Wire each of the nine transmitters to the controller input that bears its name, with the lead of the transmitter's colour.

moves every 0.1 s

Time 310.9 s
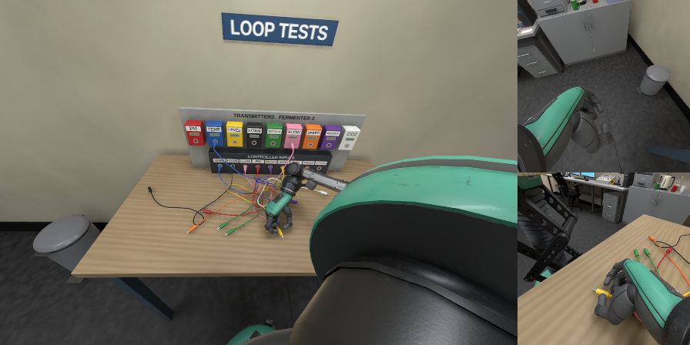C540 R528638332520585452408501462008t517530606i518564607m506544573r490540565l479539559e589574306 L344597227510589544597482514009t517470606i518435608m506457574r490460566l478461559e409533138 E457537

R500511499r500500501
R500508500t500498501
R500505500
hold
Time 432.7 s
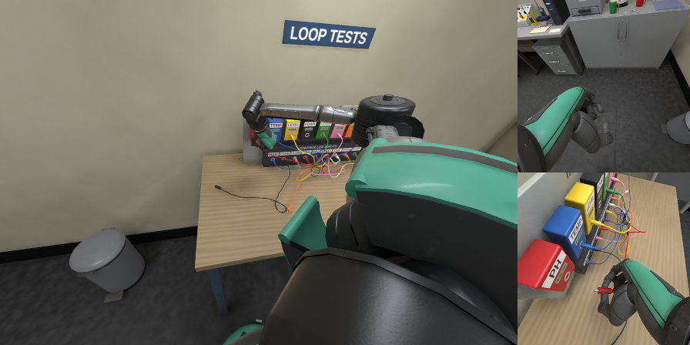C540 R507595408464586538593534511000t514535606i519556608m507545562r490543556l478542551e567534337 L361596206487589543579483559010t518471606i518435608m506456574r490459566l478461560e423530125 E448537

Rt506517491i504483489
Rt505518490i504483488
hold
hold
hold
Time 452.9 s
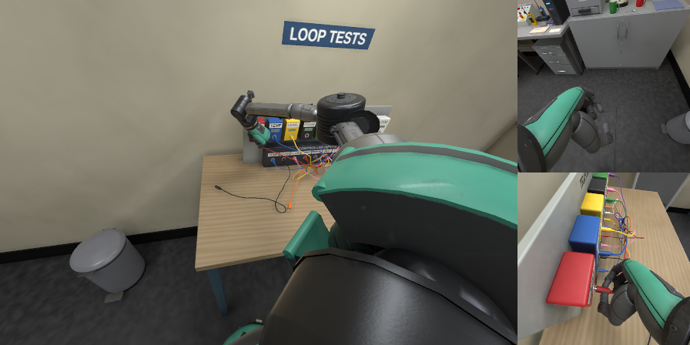C540 R505598423480586546597525496000t515535606i519556608m507545562r490543555l478542551e548536343 L361596206487589543579482559010t518471606i518435608m506456574r490459566l478461560e423530126 E448537

R500497504
R501495505501500500500
R500494506
R499494507501501500500
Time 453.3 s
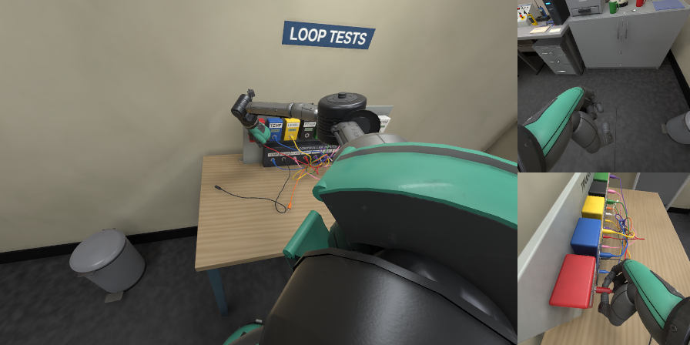C540 R505597424480586547597525496000t514535606i519556608m507545562r490543555l478542551e548535343 L361596206487589543579483559010t518471606i518435608m506456574r490459566l478461560e423530125 E448537

R499495506
R498496506
R498496507
R498496507
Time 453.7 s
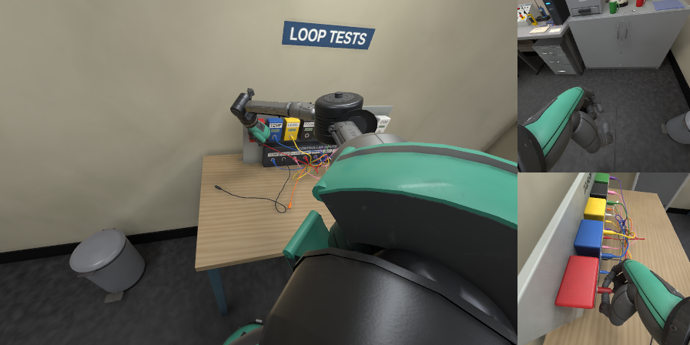C540 R505597425481586547597524496000t512536606i518556609m507545562r490543555l478542551e546535344 L361596206487589543579483559010t518471606i518435608m506456574r490459566l478461560e423530126 E448537

R498496507
hold
Rt508518489i504481487
hold
hold
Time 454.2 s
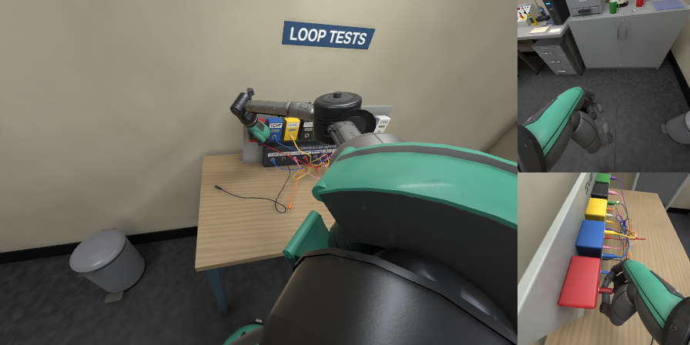C540 R505596426481586547597524496000t511536606i519556609m507545562r490543555l478542551e545535344 L361596206487589543579483559010t518471606i518435608m506456574r490459566l478461560e423530126 E448537

R500496503
R501496502
R501496503
R500495504
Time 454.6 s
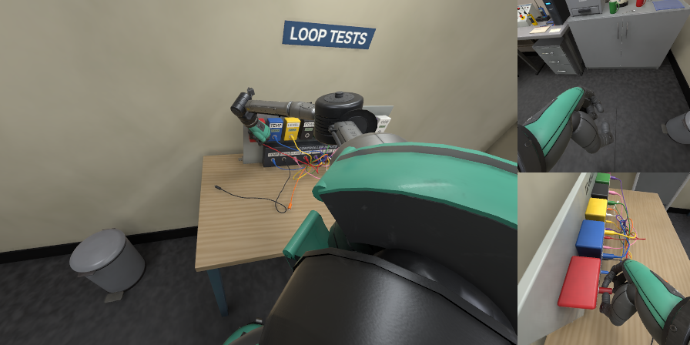C540 R505596426481586547597524496000t511536606i519556609m507545562r490543555l478542551e546535343 L361596206487589543579483559010t518471606i518435608m506456574r490459566l478461560e423530125 E448537

R500495505
R499495506
R499495507
hold
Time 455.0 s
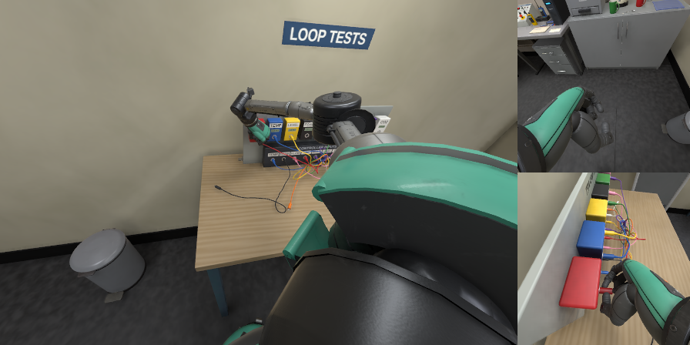C540 R505596426481586547597524495000t510537606i519556610m507545562r490543555l478542551e545535344 L361596206487589543579482559010t518471606i518435608m506456574r490459566l478461560e423530126 E448537

R499496506
R499496506
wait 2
R500496505
R501496504
R502495504
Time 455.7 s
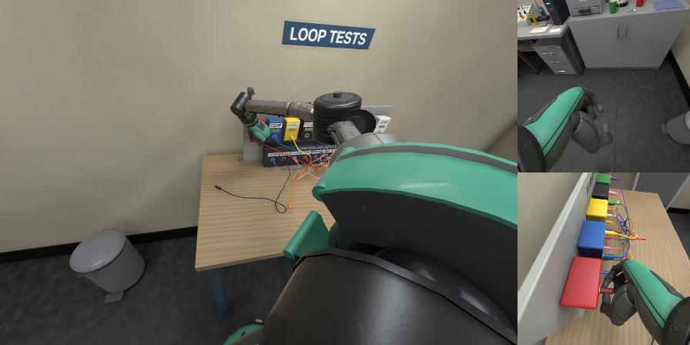C540 R505596426481586547597524496000t510536606i519556610m507545562r490543556l478542551e546535344 L361596206487589543579483559010t518471606i518435608m506456574r490459566l478461560e423530125 E448537

R502493505
R501494506
R500495507
R499496507
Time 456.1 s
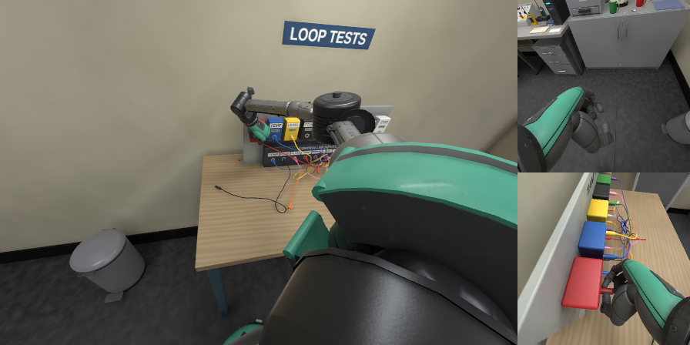C540 R505596427481586547597524496000t510537606i519557610m507545562r490543556l478542551e545535344 L361596206487589543579482559010t518471606i518435608m506456574r490459566l478461560e423530126 E448537

R499497507t509519489i504480485
hold
R500497506
hold
R500497506
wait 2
R500498502t508515492i503483488
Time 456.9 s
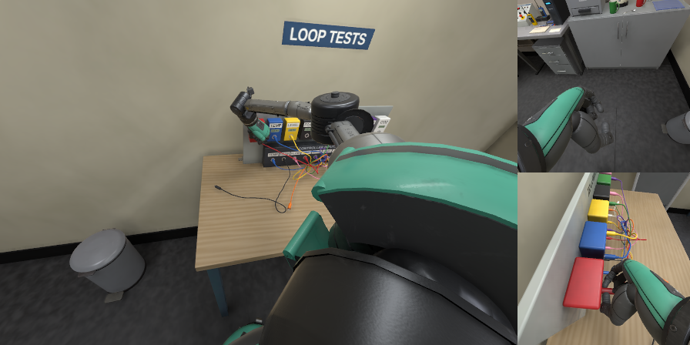C540 R505596427481586547597524496000t511537606i518557610m507545562r490543555l478542551e544535344 L361596206487589543579482559010t518471606i518435608m506456574r490459566l478461560e423530126 E448537

R501499498t508512494i503485491
R501499497t507510495i502487492
R501499496t507508496i502489493
R501499495t506508496i501490494
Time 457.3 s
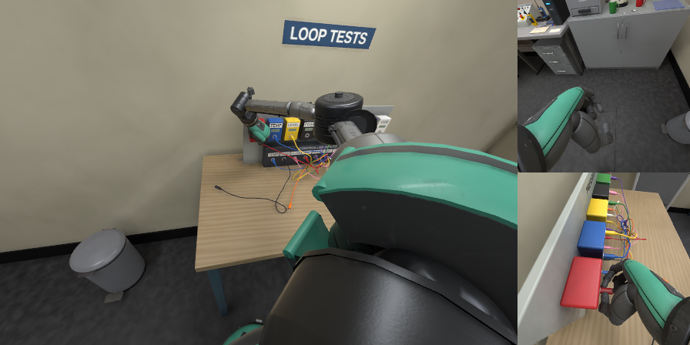C540 R505596426480586547597525496000t513536607i521556610m507545562r490543555l478542551e546535343 L361596206487589543579483559010t518471606i518435608m506456574r490459566l478461560e423530125 E448537

R501498495t504507496i499491494
R501498496i499492495
Rt503507496m500500501l501499500
R500499497t502507497r500500501l501499501
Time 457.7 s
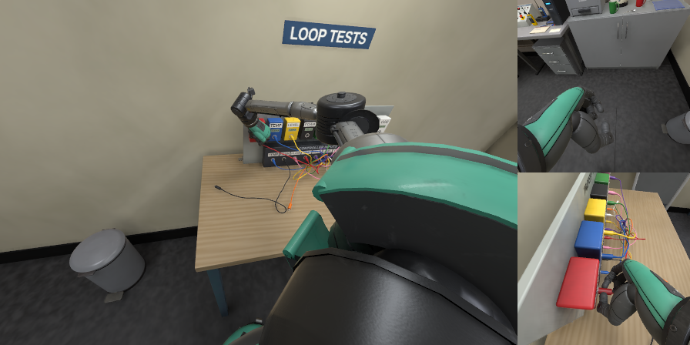C540 R505596425480586547597525496001t515534608i518556610m507545562r490543555l478542551e547535343 L361596206487589543579483559010t518471606i518435608m506456574r490459566l478461560e423530125 E448537

Rr500499501
Rt502507497i502493496m500500501r500499502
Rt501505498i501495497r500500501
Rt500502499i500498499r500501500
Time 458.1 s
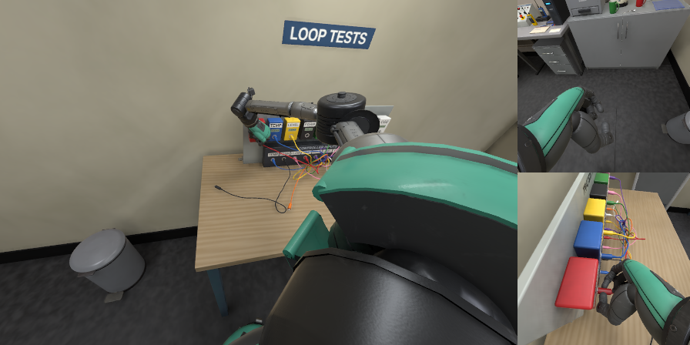C540 R505596425480586547597525496001t516534608i519556610m507545564r490542557l478541552e548535343 L361596206487589543579483559010t518471606i518435608m506456574r490459566l478461560e423530125 E448537

Rt500499500i499500500m500500499r500501499
Rt500498500i500501500
Rt500497500i500502500
Rt500497500i500503499
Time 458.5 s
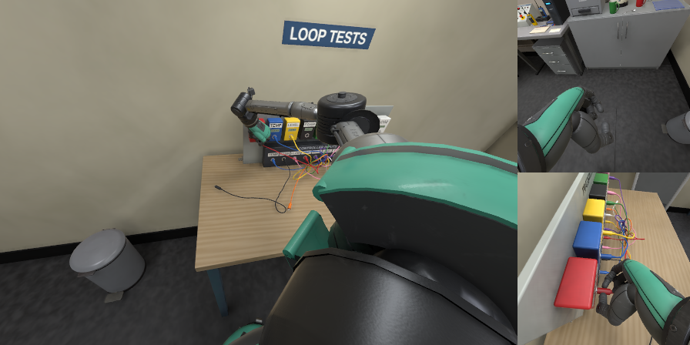C540 R505596425480586547597525496004t516533608i518558611m507545563r490543557l478541552e548535343 L361596206487589543579483559010t518471606i518435608m506456574r490459566l478461560e423530125 E448537

Rt500495500i499507499m500500502r500499501l500500501
Rt501495499i499509497m500499506r500498504
Rt501498499i499505498m500498507r500500504l500498505
Rt501501499i500501499m500499507r500500504l500499504
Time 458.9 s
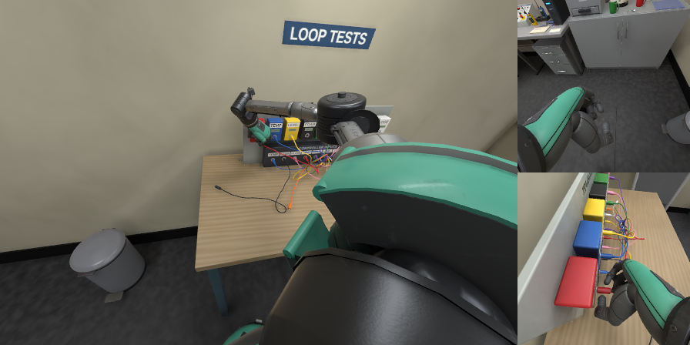C540 R505596424480586547597525495013t517528607i517567608m507543568r490542560l478541553e548535343 L361596206487589543579483559010t518471606i518435608m506456574r490459566l478461560e423530125 E448537

R501500500500498500500i500498500m500500505r500500504l500499502
R502502498500492500500m500501504r500499502l500500502
R502504496500487501500r500500502
R502503496500490501500r500500502
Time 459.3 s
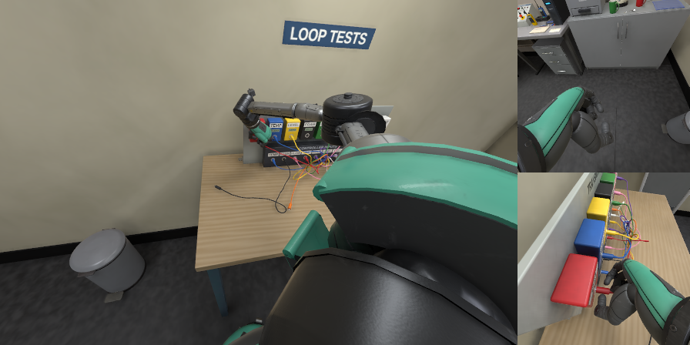C540 R506597424476586545597525505010t517529607i517565608m507544574r490542563l478540557e552535342 L361596206488589543579482559010t518471606i518435608m506456574r490459566l478461560e423530125 E448537

R501501498l501500502
R500500500500499500500r500499501
R499500500r500499501
Rt500502500i500497500r500499501l500499501
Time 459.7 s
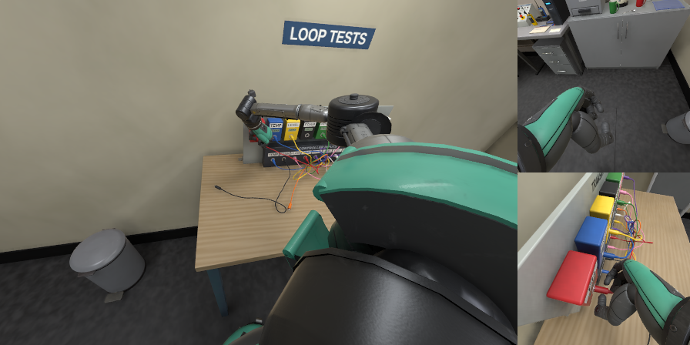C540 R506597423473586544596525509010t517529607i517565608m507544574r490541565l479540559e554536342 L361596206487589543579483559010t518471606i518435608m506456574r490459566l478461560e423530125 E448537

Rt501505500i501495500
Ri501495500
Rt500503500i501495500
Rt500498500i501495500
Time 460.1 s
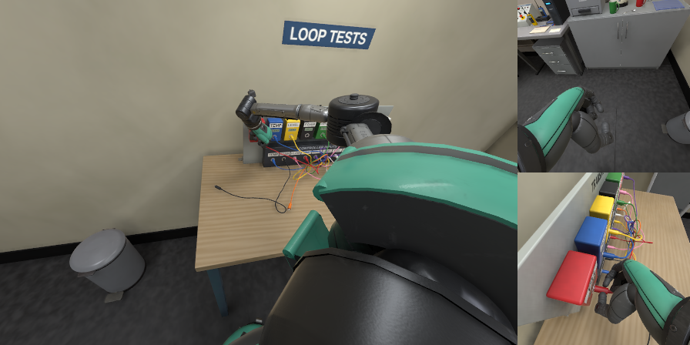C540 R505597423473586544596525509003t518533607i518559608m507544574r490540566l478539560e554536342 L361596206487589543579483559010t518471606i518435608m506456574r490459566l478461560e423530125 E448537

Rt500496500i500495500
Rt500501498i500497498
Rt501508496i501493495m500500497r500500497l501501498
Rt501514493i502489492l501500497
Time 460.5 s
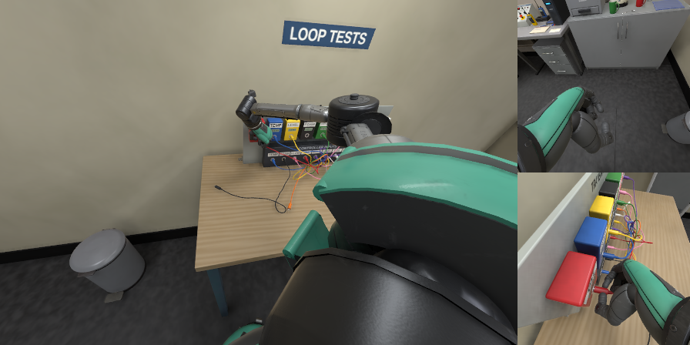C540 R506597423473586544596525509002t518533606i519556607m507544573r490541565l479539559e553535342 L361596206487589543579483559010t518471606i518435608m506456574r490459566l478461560e423530125 E448537

Rt501510495i502491494m500500497r500500497l501500497
Rt501510495i502490494m500500497r500500497l501500497
Rt501511494i502488493m500500497
Rt501513493i503487492m500500497r500500497l500500498
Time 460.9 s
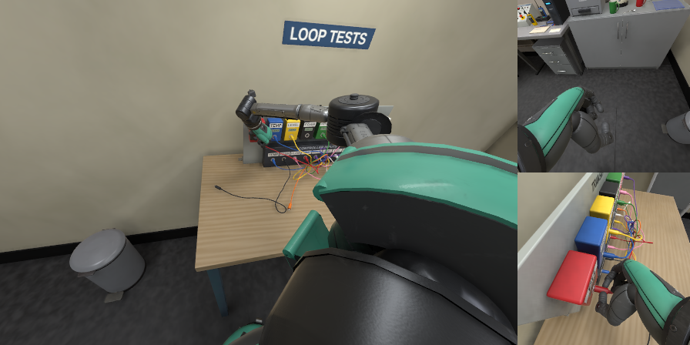C540 R505597423473586544596525509001t518534606i519557607m507544570r491540562l479539556e554536342 L361596206487589543579483559010t518471606i518435608m506456574r490459566l478461560e423530125 E448537

Rt501512494m500500497r499500497l500500498
Rt501508495i499490493m500500497l500500498
Rt502510494i502489492m500500497r500501497l500501498
Rt502512493i503487491m500500497r500501498
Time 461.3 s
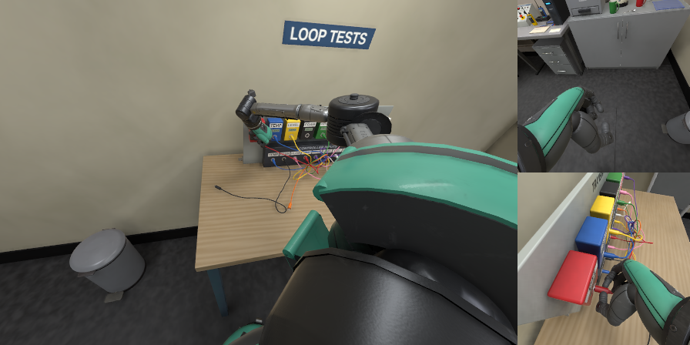C540 R505597423473586544596525509001t517535606i518557608m507544566r490540559l479539553e554535342 L361596206487589543579483559010t518471606i518435608m506456574r490459566l478461560e423530125 E448537

Rt502513492i503486490l500501499
Rm500501498r500501499l500501499
hold
Rt502514492i503485490r500501499l500501499
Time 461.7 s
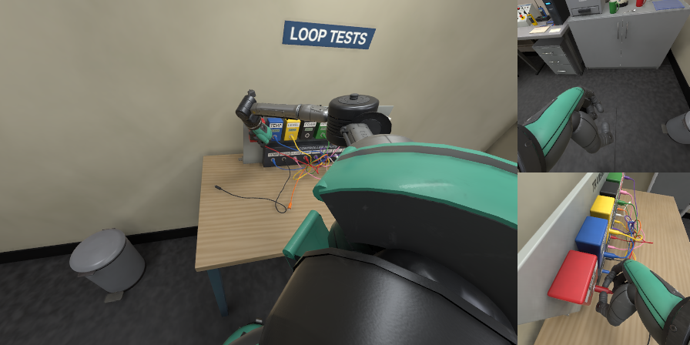C540 R505597423473586544596525509001t517535606i519557608m507545563r490542557l478541551e554535342 L361596206487589543579483559010t518471606i518435608m506456574r490459566l478461560e423530125 E448537

Rr499501499
hold
R501499501
R500499502
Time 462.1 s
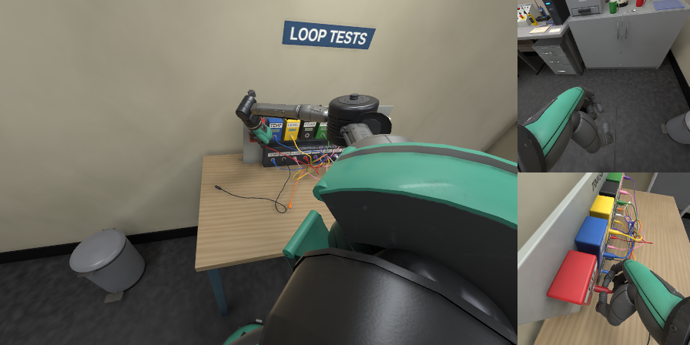C540 R505597423473586544596525509001t518535606i519557608m507545562r490542556l478542551e554535342 L361596206487589543579483559010t518471606i518435608m506456574r490459566l478461560e423530125 E448537

R499498503
R499498505
R498497506
R498497506
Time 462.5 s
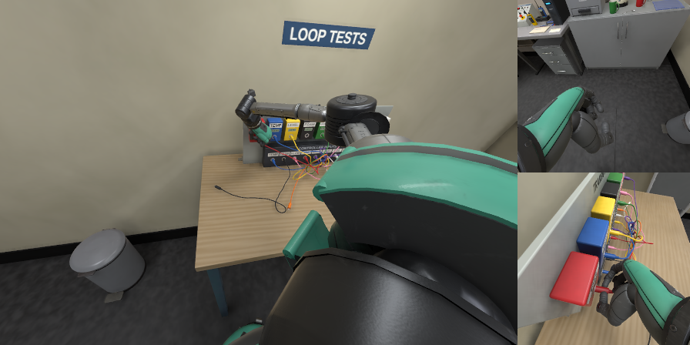C540 R505597424474586544596525509001t516535605i519557608m507545562r490542556l478542551e552535342 L361596206487589543579483559010t518471606i518435608m506456574r490459566l478461560e423530125 E448537

R498497507
R497497507
R497497507
hold
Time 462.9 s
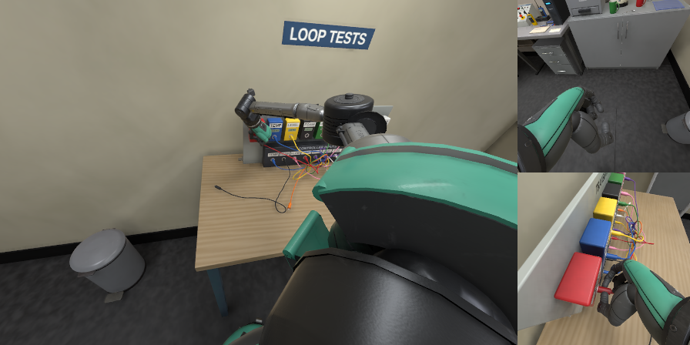C540 R505597425474586544596525509001t515536605i519557608m507545562r490542556l478542551e551535343 L361596206487589543579483559010t518471606i518435608m506456574r490459566l478461560e423530125 E448537

Rt506513493i503484489r500501500
hold
hold
Rt503517491i504482488
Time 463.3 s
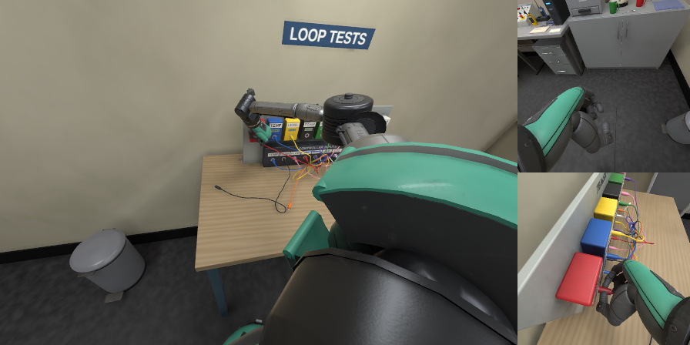C540 R505597426474586544596525509001t517535605i518557608m507545562r490543556l478542551e551535343 L361596206487589543579483559010t518471606i518435608m506456574r490459566l478461560e423530125 E448537

hold
R499498501t502513494i503486492
R500500498t502509495i502488493
R501500496t502507496i502490494
R501500495t502506497i502491495
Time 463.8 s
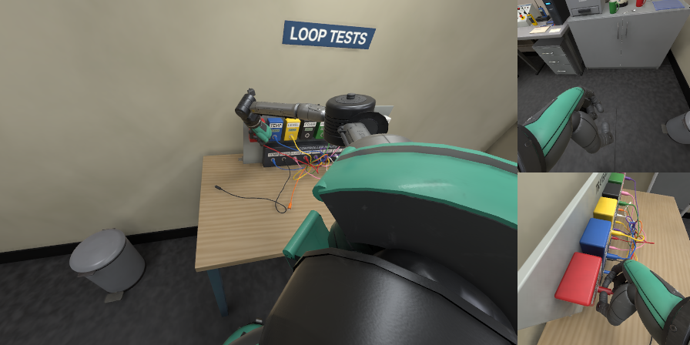C540 R505597425473586544596525509001t517535606i518557609m507545562r490543556l478542551e552535342 L361596206487589543579483559010t518471606i518435608m506456574r490459566l478461560e423530125 E448537

R501500494t501505498i502493496
R501499493t500505498i501494497
Rt499504498
Ri500495497
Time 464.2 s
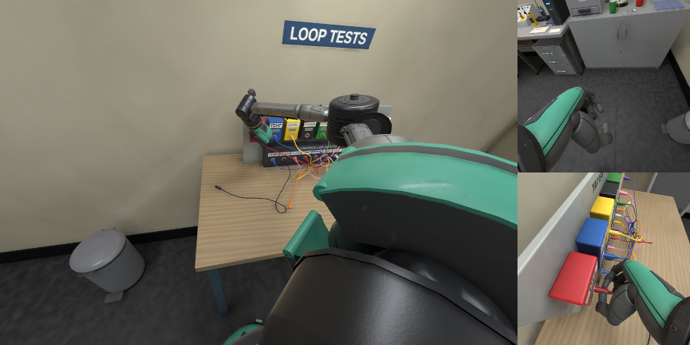C540 R506597423473586544596525509002t518534606i518556609m507545562r490543556l478542551e554535342 L361596206487589543579483559010t518471606i518435608m506456574r490459566l478461560e423530125 E448537

Rm500500501l500500501
Rr500500501
Rt500503498i501496497m500500502
Rt500501499i500498499m500499500
Rt500499500i500501500m500500499r500500499l500500499
hold
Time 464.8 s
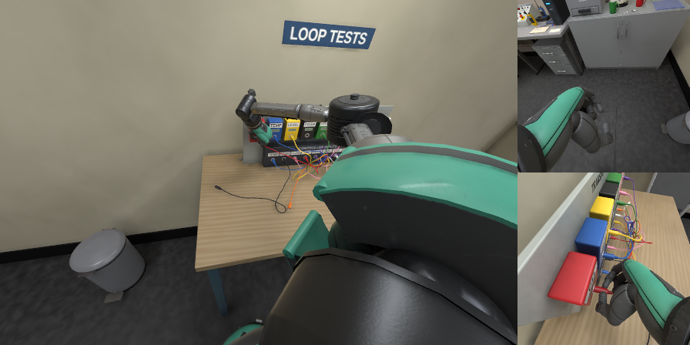C540 R506597423473586544596525509002t518534606i518557609m507545563r490543557l478542552e554535342 L361596206487589543579483559010t518471606i518435608m506456574r490459566l478461560e423530125 E448537

Rt500498500i500502500
Rt500497500i500502500
Rt500496501i499504500
Rt500496500i499507499m500499505r500500503l500500503
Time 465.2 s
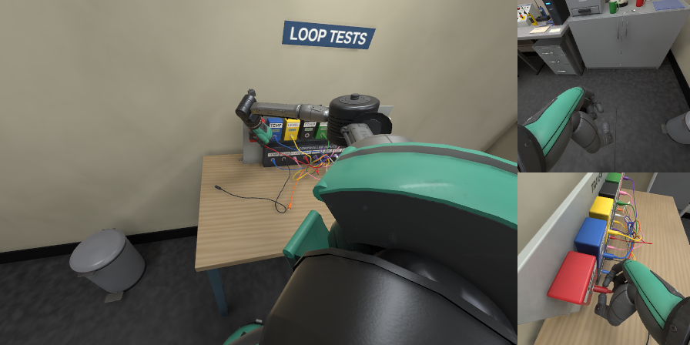C540 R505596423473586544596525509006t518531606i518560609m507545563r490543556l477542551e554535342 L361596206487589543579483559010t518471606i518435608m506456574r490459566l478461560e423530125 E448537

Rt500498500m500499506r500499504l501498505
Ri500503499m500500506r500498507l502497505
Rt500501500i500500499m500500506r500499504l501498504
R502494494i500499500m499500505r500501503l500500503
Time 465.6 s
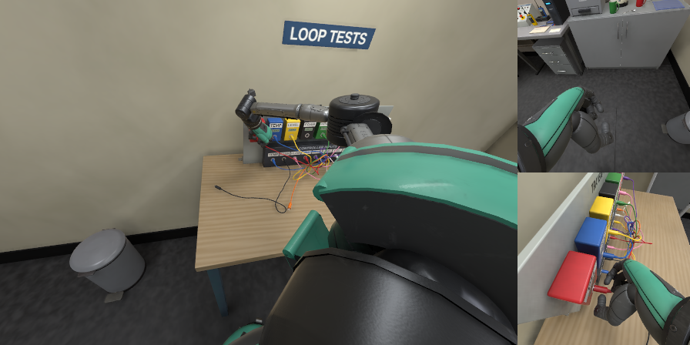C540 R505596423473586544596525509011t518529606i517566608m507544570r490541562l479539556e554535342 L361596206487589543579483559010t518471606i518435608m506456574r490459566l478461560e423530125 E448537

R503486487i500499500r500500502l500500503
R499483478501495499500m500500502r500500502
R492486471502488497500t500498500i500501500
R486494469502484495500r500499501
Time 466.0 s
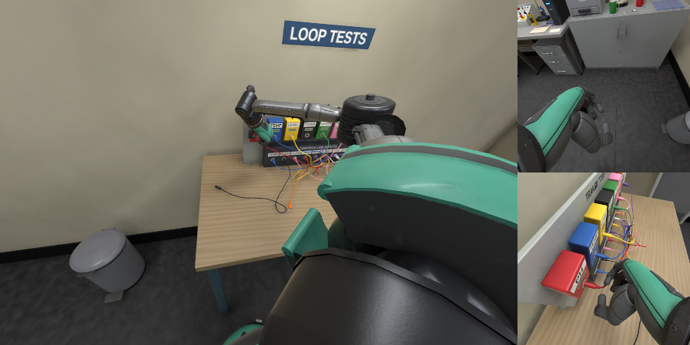C540 R504591415472586543596523517010t518529606i517565608m506544574r490541565l478539559e561535339 L361596206487589543579483559010t518471606i518435608m506456574r490459566l478461560e423530125 E448537

R480503473502482495500r500499501
R476512477502482495500
R474517479502482496500
R473519480503482496500r500500501
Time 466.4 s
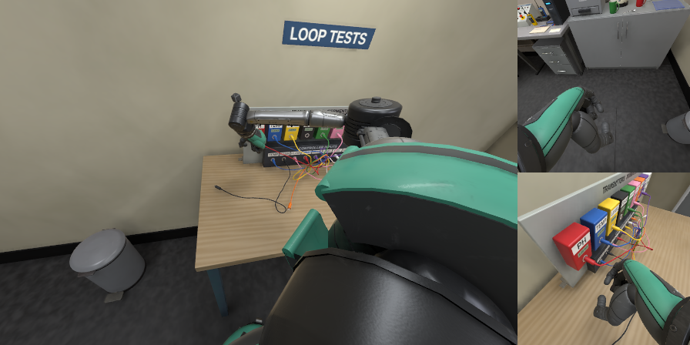C540 R495595404467587538590515542013t517528606i517566608m506544574r490540565l478539559e563536339 L361596206487589543579483559010t518471606i518435608m506456574r490459566l478461560e423530125 E448537

R473521480503482496500
R472524481504482497500
R471526482504482497500e489502504
R470528483504482497500e485503505
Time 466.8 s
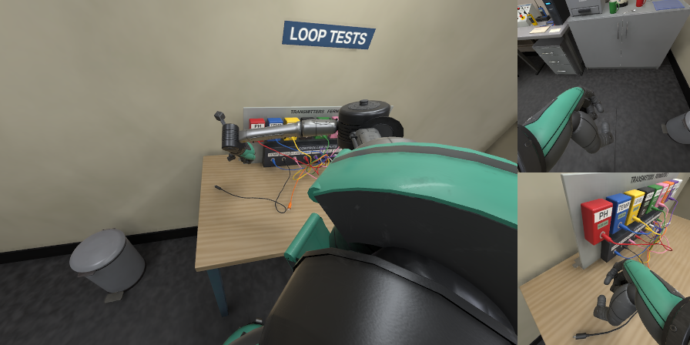C540 R483605396463586534576508564013t518528606i517566608m506544574r490540566l478539559e559538340 L361596206487589543579483559010t518471606i518435608m506456574r490459566l478461560e423530125 E448537

R469531483504482498500e480504506
R470536483504483498500
R470538484504484499500
R475538486503488499500
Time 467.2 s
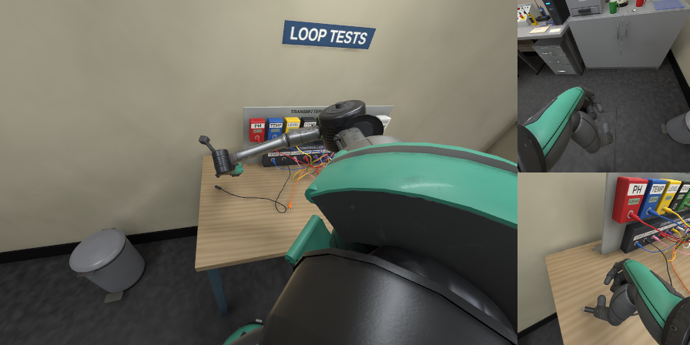C540 R470619389458586529558501581013t518528606i517566608m506544574r490540566l478539559e550540342 L361596206487589543579483559010t518471606i518435608m506456574r490459566l478461560e423530125 E448537

R482535490
R489528494501498500500
R494522497
R498513498
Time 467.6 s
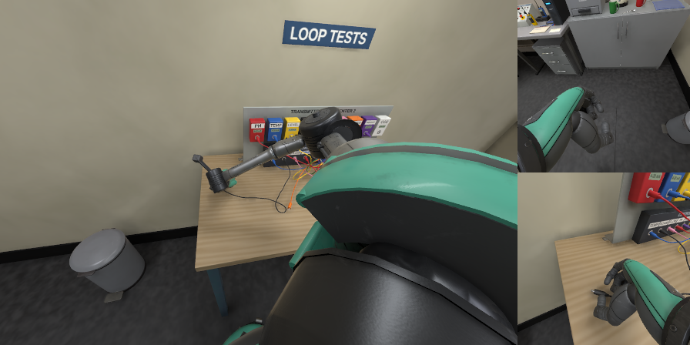C540 R464631386457586528553499585013t518528606i517566608m506544574r490540566l478539559e542545343 L361596206487589543579483559010t518471606i518435608m506456574r490459566l478461560e423530125 E448537

R500505499
hold
hold
R500503504500499500500t500501500i500499500
R499506508500497500500t500503499i500497499m500500499r500500499l501500499
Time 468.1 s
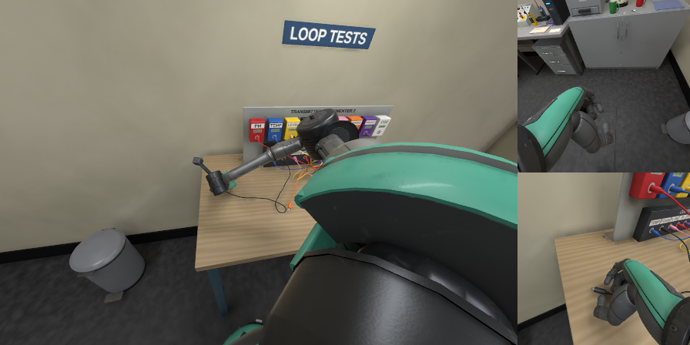C540 R464633386456586528553499585012t518528606i517566608m506544574r490540566l478539559e541546343 L361596206487589543579483559010t518471606i518435608m506456574r490459566l478461560e423530125 E448537

R500509508500497500500t500502500i500499500m500500501r500499500l501500500
R500511505500497500500t500502499i500498499m500499500r500500499
R500512502t500500501i500501500m500500501r500500501
R500511500i500501500
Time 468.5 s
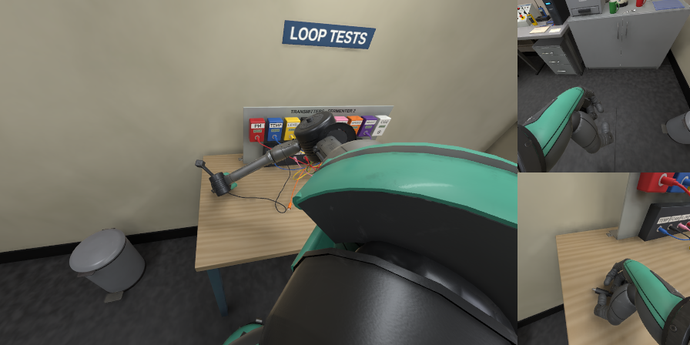C540 R463638388456586526549499587009t518530606i518564607m507543574r490540566l479539559e540548343 L361596206487589543579483559010t518471606i518435608m506456574r490459566l478461560e423530125 E448537

R500508500i500500501
R500505500
R500502500i500499500
hold
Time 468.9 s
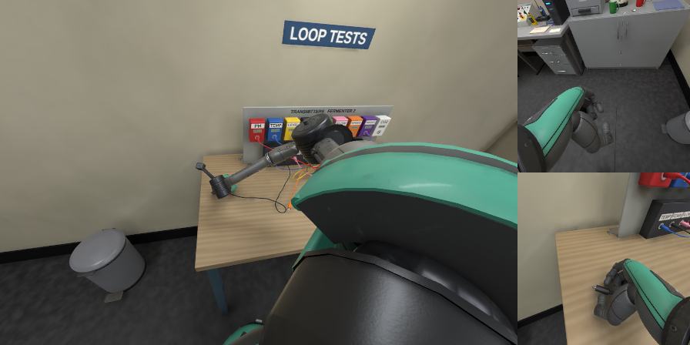C540 R463640389455586526549499587010t518530607i518565608m507544574r490540567l479539559e538549343 L361596206487589543579483559010t518471606i518435608m506456574r490459566l478461560e423530125 E448537

Rt500499500
Rt499503500i500497500
Rt500505500i501495500
hold
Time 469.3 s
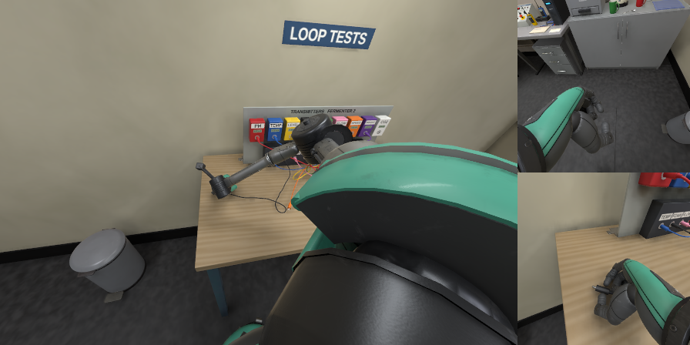C540 R463640388455586526549499587006t518532607i518562608m507544574r490540567l479539559e538549343 L361596206487589543579483559010t518471606i518435608m506456574r490459566l478461560e423530125 E448537

Ri501495500
Ri500495500
Rt499497500i499500500
Rt500504497i501495497m500500498r500500498l500500499
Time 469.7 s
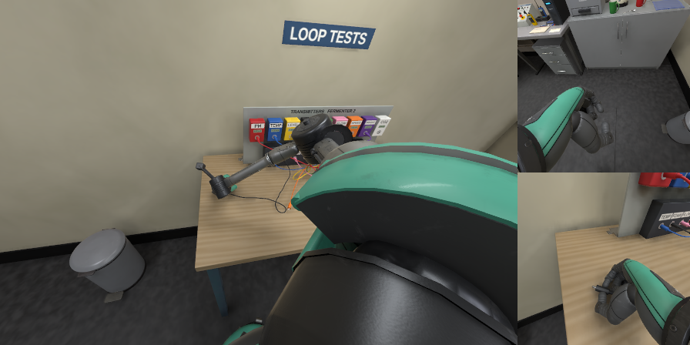C540 R463640388455586526549499587003t518533607i518558608m507544574r490540567l479539559e538549343 L361596206487589543579483559010t518471606i518435608m506456574r490459566l478461560e423530125 E448537

Rt501513493i503488493m500500497r500500497l500500497
Rt502518491i504483490m500500497r500500497
Rt501514493i500486492m500500497r500500497l501500497
Rt502516491i499485491m500500497r500500497
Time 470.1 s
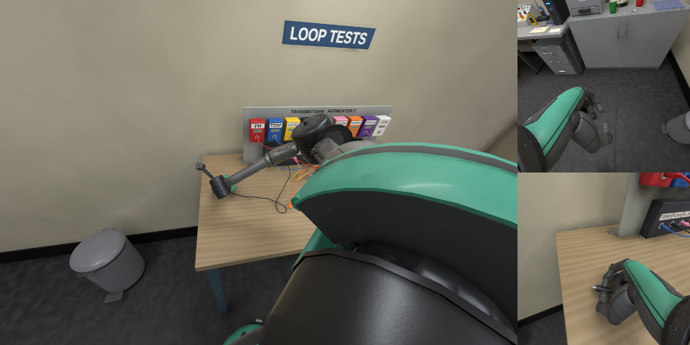C540 R463640388455586526549499587000t517535606i520556607m507544571r490540563l479539556e538549343 L361596206487589543579483559010t518471606i518435608m506456574r490459566l478461560e423530125 E448537

Rt502517491m500500497r500500497l501501498
Ri503484490m500500497r500500497l500500498
Rm500500497r500500497l500500498
R501499500
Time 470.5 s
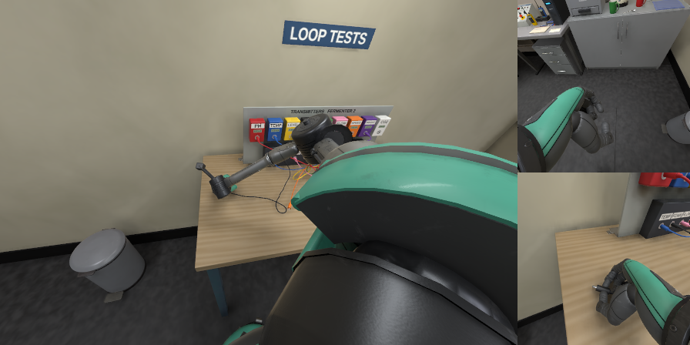C540 R463640388455586526549499587000t517535606i519556607m507544567r490540560l479539554e538549343 L361596206487589543579483559010t518471606i518435608m506456574r490459566l478461560e423530125 E448537

R503490498m500500497r500501498l500501498
R506478495500501500500t502515491i503485491m500500497r500501498
R512464492497503502500t502510494i502489494
R519455490494505503500t502508496i502491496m500501498r499501498l500501499
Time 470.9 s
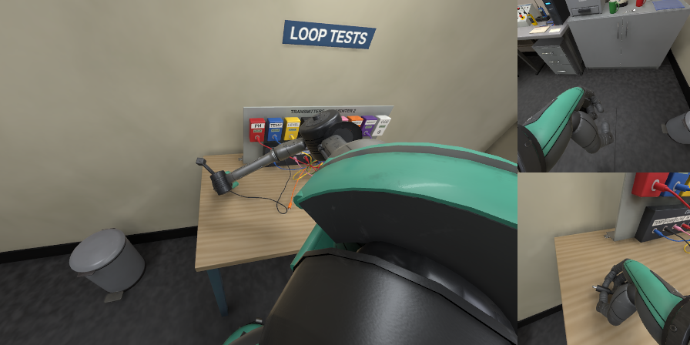C540 R466632386455586526551501586000t517535606i519556607m507544564r491541557l479540552e545545343 L361596206488589543579483559010t518471606i518435608m506456574r490459566l478461560e423530125 E448537

R526454490491508505500t502510495i502490495
R531457491488510507500t502512494i502488493r500501499l500501499
R534462493487512507500t502514492i502486491r500502499
R536466494488513507500t502516491i501485490
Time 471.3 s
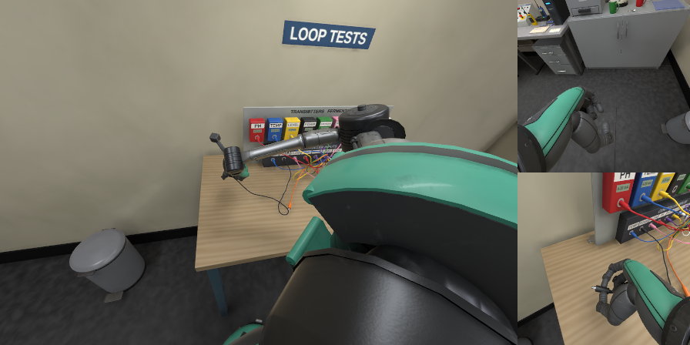C540 R478614383451585519562518577000t517535606i522556608m507545562r490542556l478541551e564539338 L361596206487589543579482559010t518471606i518435608m506456574r490459566l478461560e423530125 E448537

R539469495489514507500t503517490i501484489
R542471496491515507500
R545473497493516505500
R548476499495517503500e533503473
